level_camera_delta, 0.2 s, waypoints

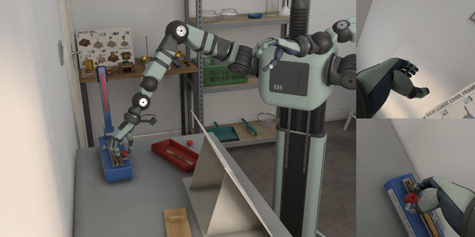R -228 671 1352, 0 100 0, -82 0 -57, 33, tips 13 17 105, 20 62 106, 5 62 106, -8 34 54. L 235 302 1189, -73 64 -24, 60 77 20, 49, tips 12 -8 104, 17 -70 105, 4 -70 105, -11 -71 102. Base. Camera 755, -1 37 93, 100 4 0

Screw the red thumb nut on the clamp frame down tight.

R500500500500456500499t500500500i500500500m500501500r500500500 L500500500500500500501t500500500i500500500m500500500r500500500 B500500500
